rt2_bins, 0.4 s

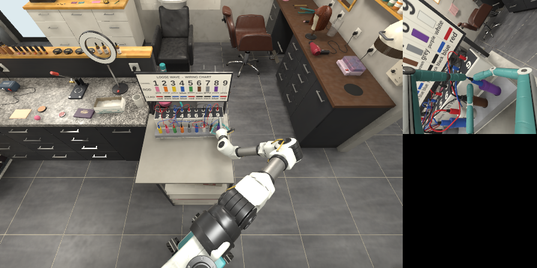R 512 -654 1017, 74 -58 -34, -31 16 -94, 18, tips 0 -16 168, 13 8 168, -13 8 168. Base. Head -42 57. Camera 24 -59 2043, 40 -35 -85, -66 -75 0

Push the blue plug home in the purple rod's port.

0 130 127 128 128 128 128 229 128 128 128 128 128 128 128 128 128 128 128 128 128 128
